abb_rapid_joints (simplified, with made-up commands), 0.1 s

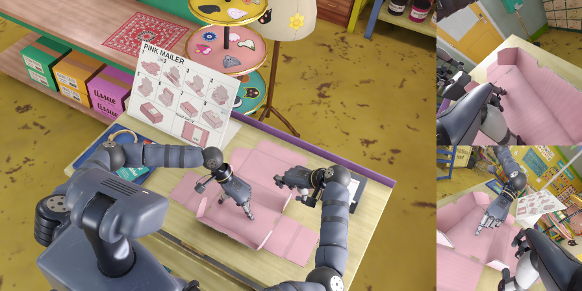R joints 64 29 -52 63 96 -79 -63, 622 -137 966, 3 11 -99, 6 99 11, 31, tips 16 15 107, 16 78 107, 6 44 74, -10 40 66, -22 39 60. L joints 65 25 -80 82 89 -55 -39, 529 -1 871, 1 0 -100, -6 100 0, 74, tips 15 14 122, 15 -107 123, 6 -44 74, -10 -41 66, -21 -39 59. Torso joints 722. Base. Camera -199 -405 2190, 54 35 -76, 56 -83 1
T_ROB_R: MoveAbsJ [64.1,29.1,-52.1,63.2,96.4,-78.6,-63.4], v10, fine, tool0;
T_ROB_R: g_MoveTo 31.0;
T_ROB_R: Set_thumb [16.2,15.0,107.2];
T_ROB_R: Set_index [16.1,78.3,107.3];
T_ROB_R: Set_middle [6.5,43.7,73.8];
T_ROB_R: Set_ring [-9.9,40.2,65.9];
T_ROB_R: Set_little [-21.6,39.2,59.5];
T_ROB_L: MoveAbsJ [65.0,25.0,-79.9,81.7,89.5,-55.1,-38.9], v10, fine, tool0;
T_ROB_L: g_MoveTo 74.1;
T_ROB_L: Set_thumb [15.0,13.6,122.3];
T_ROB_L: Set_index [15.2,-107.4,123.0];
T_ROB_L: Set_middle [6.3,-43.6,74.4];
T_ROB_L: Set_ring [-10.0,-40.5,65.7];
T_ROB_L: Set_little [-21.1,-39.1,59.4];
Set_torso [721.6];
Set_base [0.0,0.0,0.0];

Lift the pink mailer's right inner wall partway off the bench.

T_ROB_R: MoveAbsJ [61.4,34.6,-50.0,65.9,98.6,-81.6,-66.6], v300, fine, tool0;
T_ROB_R: g_MoveTo 30.8;
T_ROB_R: Set_thumb [16.3,15.0,107.2];
T_ROB_R: Set_middle [6.5,43.7,73.9];
T_ROB_R: Set_little [-21.4,39.2,59.6];
T_ROB_L: MoveAbsJ [63.1,24.3,-80.2,79.3,90.1,-54.1,-41.3], v150, fine, tool0;
T_ROB_L: g_MoveTo 58.6;
T_ROB_L: Set_thumb [16.0,1.6,125.3];
T_ROB_L: Set_index [14.3,-112.2,120.1];
T_ROB_L: Set_middle [6.3,-43.7,74.8];
T_ROB_L: Set_little [-21.6,-39.1,59.5];
Set_torso [720.3];
